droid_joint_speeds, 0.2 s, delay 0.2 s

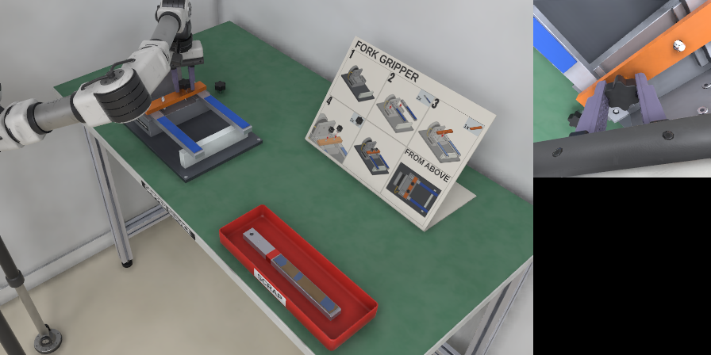R joints 36 110 -87 98 -70 90 160, 729 135 94, 0 0 -100, -99 12 0, 31. Torso joints 593. Base. Camera 439 -1140 949, 28 68 -68, 92 -38 0

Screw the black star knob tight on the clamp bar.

[0.00, 0.00, 0.00, 0.00, 0.00, 0.00, 0.00, 0.59, 0.000, 0.000, 0.000, 0.00]
